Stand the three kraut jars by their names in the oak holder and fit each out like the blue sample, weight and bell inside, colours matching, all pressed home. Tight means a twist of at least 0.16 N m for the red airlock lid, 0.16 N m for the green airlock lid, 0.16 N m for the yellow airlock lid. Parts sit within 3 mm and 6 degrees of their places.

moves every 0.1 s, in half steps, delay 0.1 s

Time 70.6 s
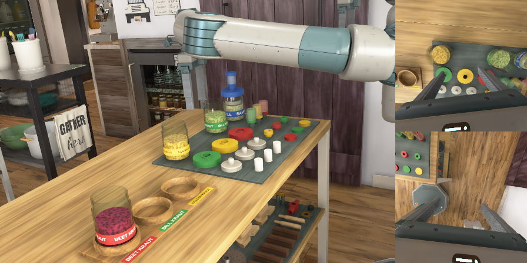C520 R644567655500600500553500585128e718539667 L495593578500600499535501594104e507528497

L558514647502508500500
L556518642502508500500
L546522622
L536526593502504500500
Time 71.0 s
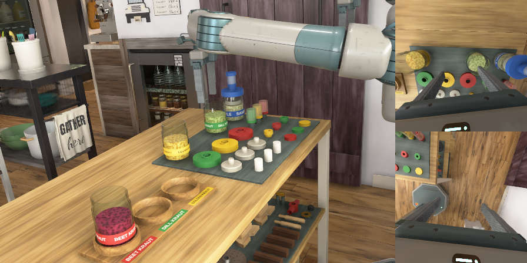C520 R644567655500600500553500585128e718539667 L505596603500600499539501592104e517531522

L522520553
L510510522
hold
hold
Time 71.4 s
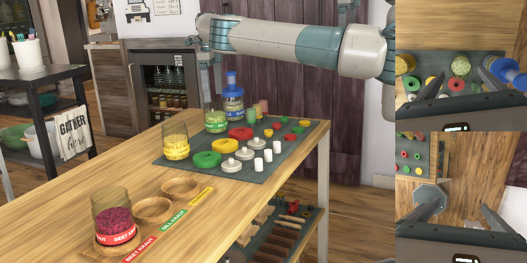C520 R644567655500600500553500585128e718539667 L508599613500600500540500592104e521533529

hold
hold
hold
hold
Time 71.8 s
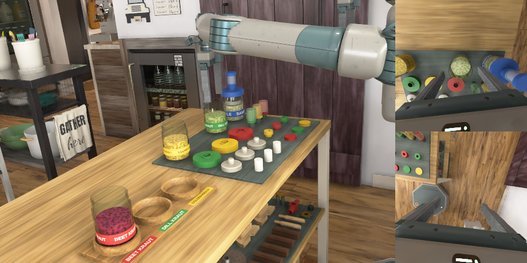C520 R644567655500600500553500585128e718539667 L508599613500600500540500592104e521533529

L499500494
hold
L499500494
hold
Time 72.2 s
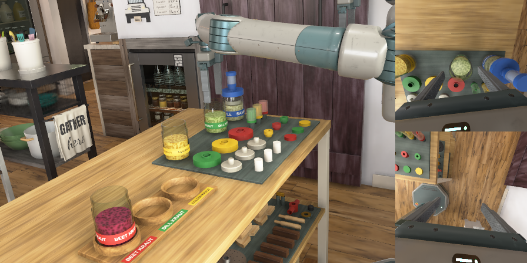C520 R644567655500600500553500585128e718539667 L508599613500600500540500592104e521533528

hold
hold
L501516496
L503534495
L503552495
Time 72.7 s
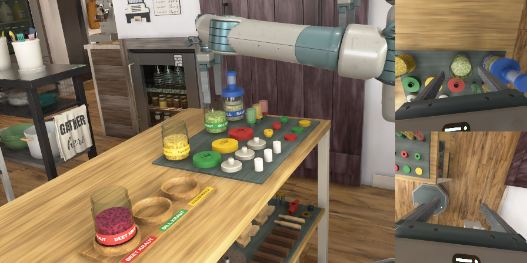C520 R644567655500600500553500585128e718539667 L508602613500600500540500592104e520534528

L501556496
L500550498
L500540498
L500526498
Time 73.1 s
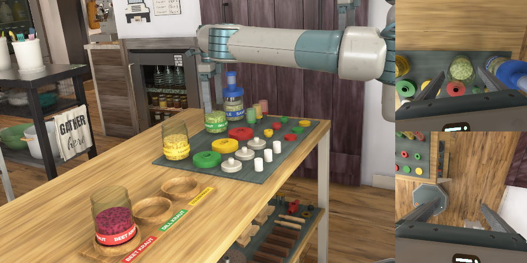C520 R644567655500600500553500585128e718539667 L508611613500600500540500592104e520539528

L501514496502502502472
hold
L501500496500500500500
hold
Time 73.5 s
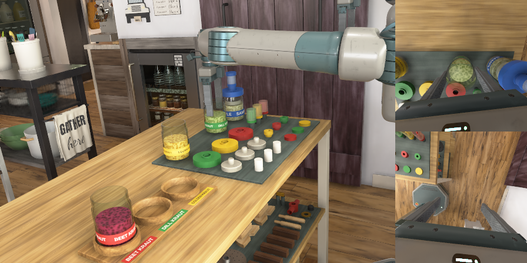C520 R644567655500600500553500585128e718539667 L508613613500600500541500591084e519540528

L501494496
L501468494
L499432487
L493386474
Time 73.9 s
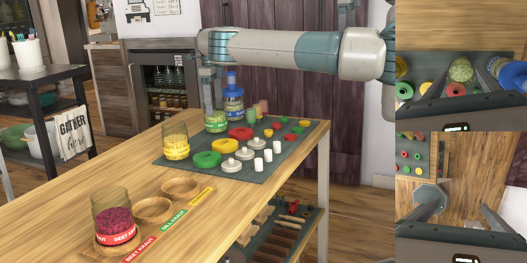C520 R644567655500600500553500585128e718539667 L508609612500600499540500591085e519538527

L489356455
L479356424
L470370398
L461396373e460442388
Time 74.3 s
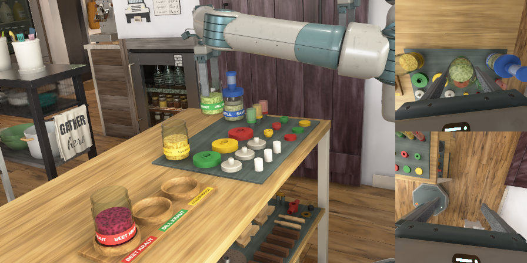C520 R644567655500600500553500585128e718539667 L505587602500600500540500591085e515526517

L456420358e459454373
L452442347e459470361
L451460341e462488355
L450476338e469498353
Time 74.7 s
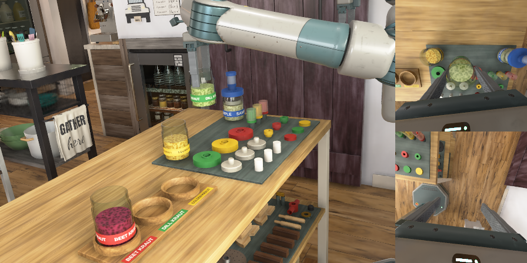C520 R644567655500600500553500585128e718539667 L497576578500600500540500591085e508520493

L450486338e477504352
L450494337e485508354
L450496337e493514356
L448496334e500516359
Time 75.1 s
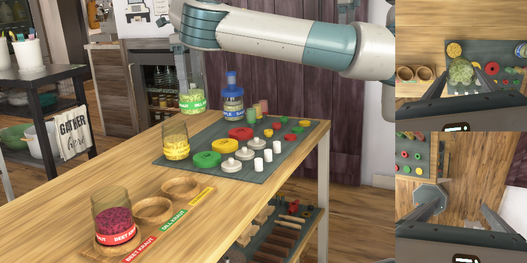C520 R644567655500600500553500585128e718539667 L488575551500600500541500591085e505521468

L448496336e508520363
L450496337e515518368
L452496339e522520374
L452498339e527520381
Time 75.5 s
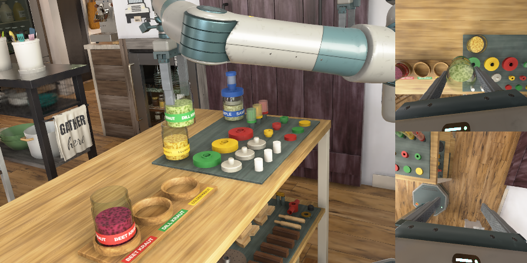C520 R644567655500600500553500585128e718539667 L479575523500600500540500591085e507524444

L452502339e532524384
L450510338e535528391
L451520341e537534397
L452538347e537536408
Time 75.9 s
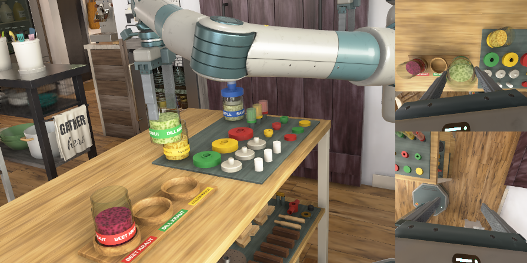C520 R644567655500600500553500585128e718539667 L470577496500600500541499591085e513529424

L455556354e538540416
L461582372e535542428
L469602394
L480610428
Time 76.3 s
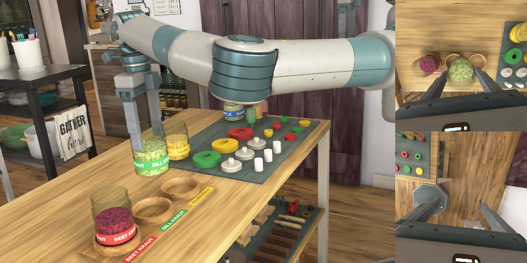C520 R644567654500600500553500585128e718539667 L463591474500600501540499591085e519536411

L490598459
L497562483
hold
R504500501
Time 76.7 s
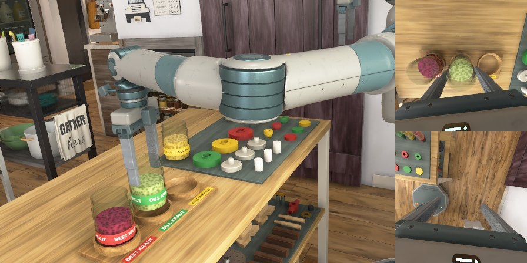C520 R644567654500600500553500585128e718539667 L461604469500600500540500591085e521541408

hold
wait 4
L504492503
hold
hold
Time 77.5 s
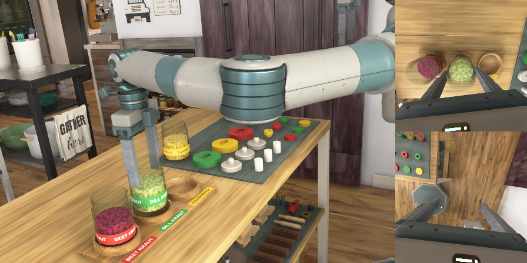C520 R644567655500600500553500585128e718539667 L461604469500600500540500591085e521541408

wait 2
L502496500
L504500503
L504508503
L504516501
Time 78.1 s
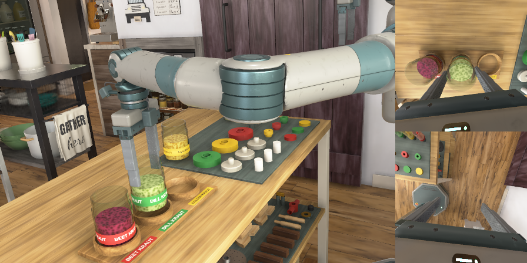C520 R644567655500600500553500585128e718539667 L461605469500600500540500591085e521541408

L502522498
L502524498
L502520498
L502512500
